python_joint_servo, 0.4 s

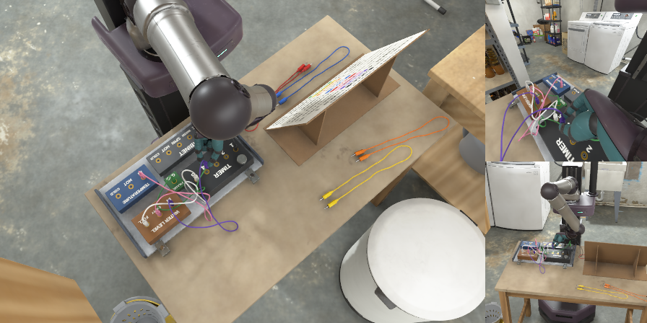R joints 12 75 30 126 97 -73 78, 264 -75 105, 31 -49 -81, -85 -53 -1, 0, tips 13 37 125, 16 58 127, 7 45 63, -10 44 56, -22 42 51. Torso joints 865. Base. Camera 696 -234 1149, -33 21 -92, 63 77 -5
arm.servo_j([0.214, 1.317, 0.520, 2.195, 1.699, -1.281, 1.359])
arm.gripper.move(0.000)
arm.move_thumb(0.013, 0.037, 0.125)
arm.move_index(0.016, 0.058, 0.127)
arm.move_middle(0.007, 0.045, 0.063)
arm.move_ring(-0.010, 0.044, 0.056)
arm.move_little(-0.022, 0.042, 0.051)
torso.move(0.865)
base.move(0.000, 0.000, 0.000)

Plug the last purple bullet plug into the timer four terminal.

arm.servo_j([0.197, 1.375, 0.490, 2.154, 1.670, -1.265, 1.377])
arm.move_thumb(0.015, 0.047, 0.122)
arm.move_index(0.017, 0.048, 0.124)
arm.move_middle(0.007, 0.045, 0.064)
arm.move_ring(-0.010, 0.042, 0.057)
arm.move_little(-0.021, 0.042, 0.052)
